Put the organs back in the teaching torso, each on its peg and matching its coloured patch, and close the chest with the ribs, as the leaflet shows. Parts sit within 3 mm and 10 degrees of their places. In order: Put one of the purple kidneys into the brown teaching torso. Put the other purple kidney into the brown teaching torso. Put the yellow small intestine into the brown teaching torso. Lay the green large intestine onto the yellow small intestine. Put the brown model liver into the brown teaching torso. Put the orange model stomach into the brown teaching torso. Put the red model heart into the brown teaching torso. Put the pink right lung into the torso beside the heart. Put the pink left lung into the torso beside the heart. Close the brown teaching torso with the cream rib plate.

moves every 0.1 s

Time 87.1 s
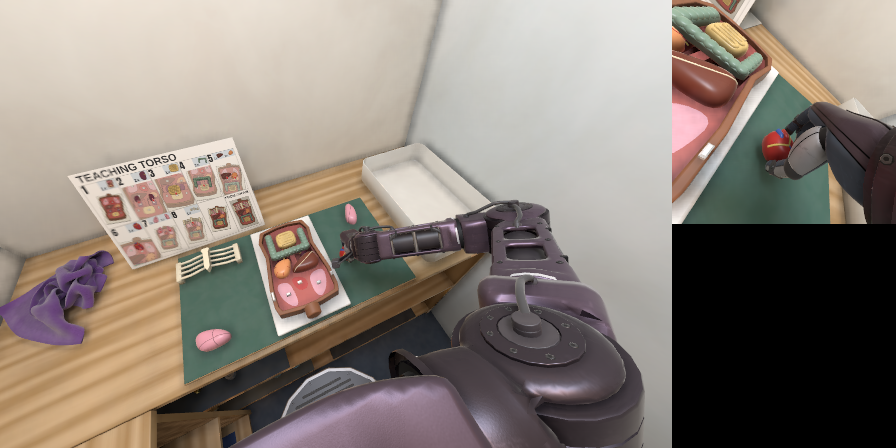C553 R506654343500600500464500593022t513515605i513562606m505537557r492534552l482533547e574583310

R492474495500466500500
R489476492500466500500m500500499r500501498l500501499
R485480489500465500500
R481486487499466500500
R479492486499467500500e491485512
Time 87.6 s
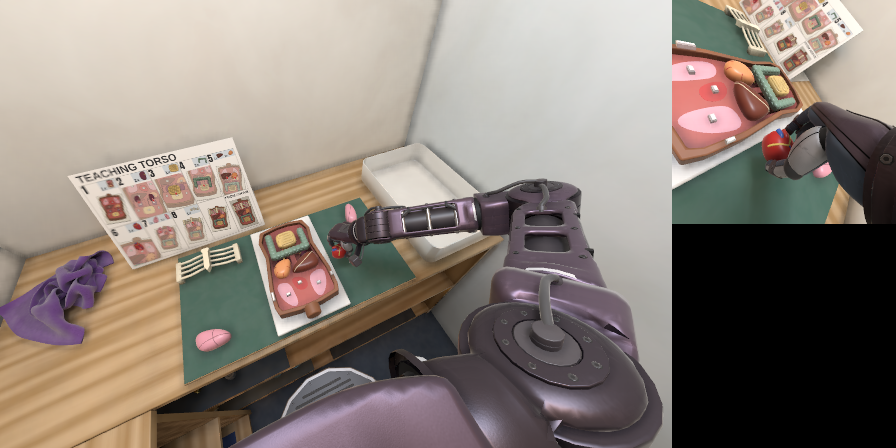C553 R499645338500600500418500557022t513515605i513562606m506537556r492535550l482534545e578573312

R479496485500468500500e486484515
R480499486500471500500
R483500488500475500500
R486500490500479500500
R490500492500484500500
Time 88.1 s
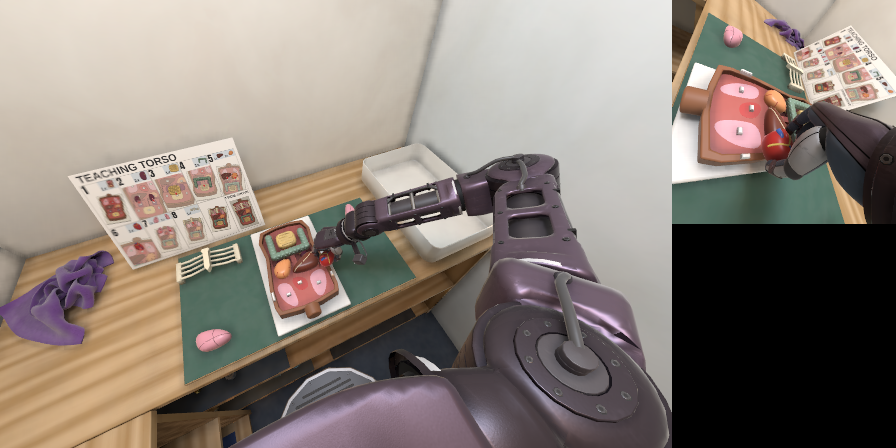C553 R491644333500600500402500519021t513515605i513562606m506537556r492535550l482534545e571566319

R493500494500489500500
R496500497
hold
hold
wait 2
R500500498
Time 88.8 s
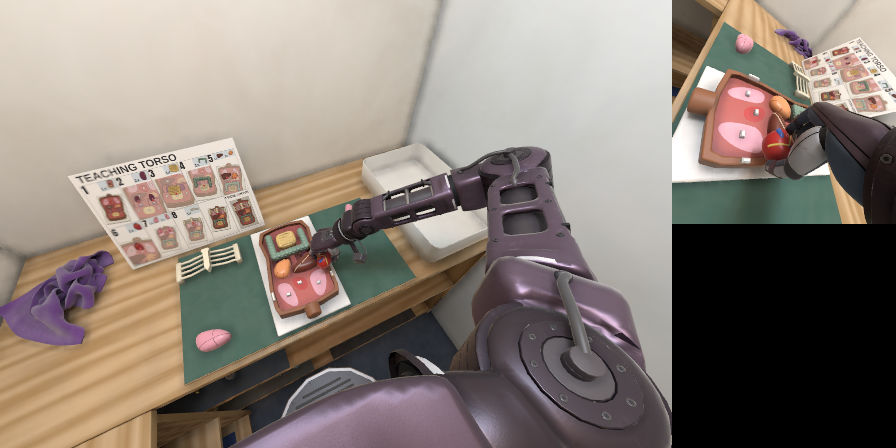C553 R490644332500600500400500509021t513515605i513562606m506537556r492535550l482534545e568565321

hold
hold
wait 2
Re505510495
Re509518491
Re510521489
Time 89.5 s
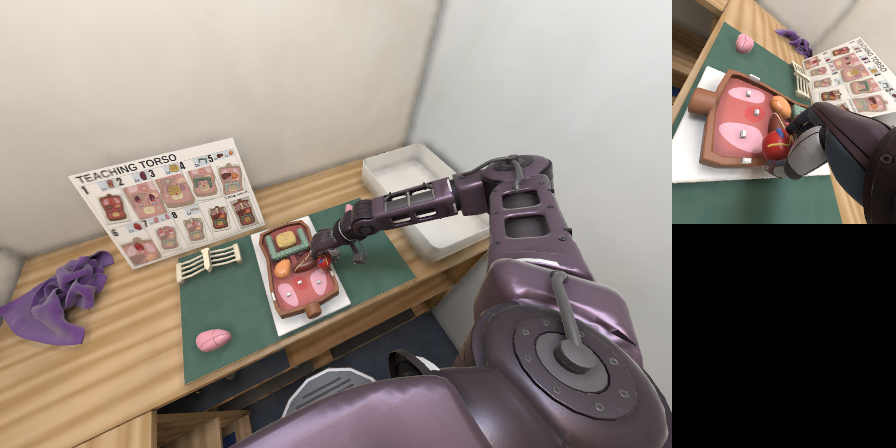C553 R490645331500600500400500509021t513515605i513562606m506537556r492535550l482534545e570568319

Re508519490
Re507520489
Re506520489
R499500499e505520489
Re503517491
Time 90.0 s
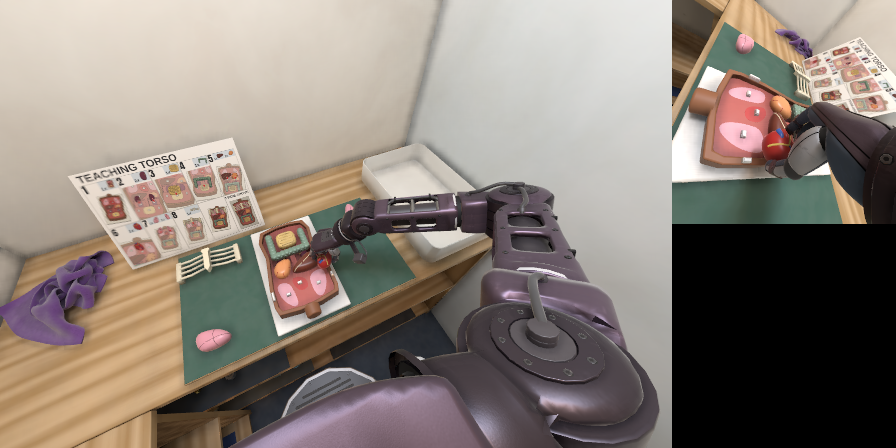C553 R490645331500600500400500509021t513515605i513562606m506537556r492535550l482534545e573578314

hold
hold
hold
R496499497500493500500
R493499494500484500500
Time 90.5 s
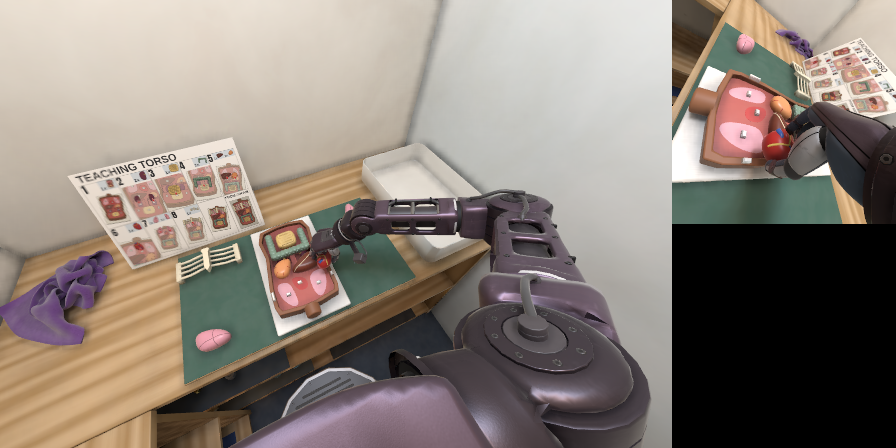C553 R490644331500600500400500509021t513515605i513562606m506537556r492535550l482534545e573580313

R489499492500476500500
R486499491500470500500
R484499489500467500500
R484499488500465500500
R484499488500463500500
